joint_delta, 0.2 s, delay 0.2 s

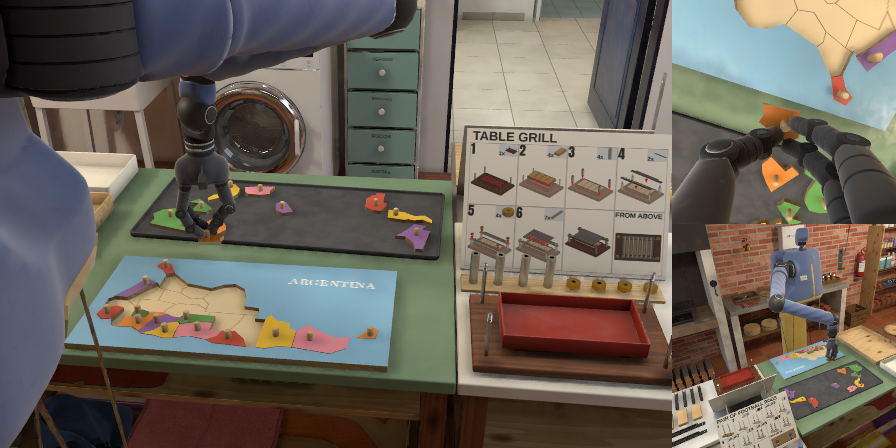R joints 82 37 -109 102 -66 -11 53, 703 -183 881, 0 3 -100, -17 98 3, 1, tips 0 -12 177, 15 15 178, -15 8 177. Torso joints 876. Base. Camera -636 -547 1670, 86 5 -50, 5 -100 -2

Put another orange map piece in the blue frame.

R474494508602477439742499t500503499i500495498m500500500 T497 B500500500
